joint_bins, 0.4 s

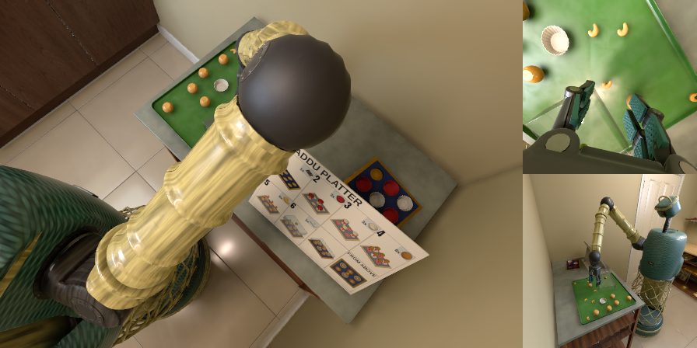R joints 142 23 17 113 134 42 25, 686 -238 92, 1 0 -100, 21 -98 0, 60. Torso joints 599. Base. Camera 225 -447 930, 27 8 -96, 42 -91 4

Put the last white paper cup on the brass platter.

111 106 153 114 133 131 127 136 129 128 128 128
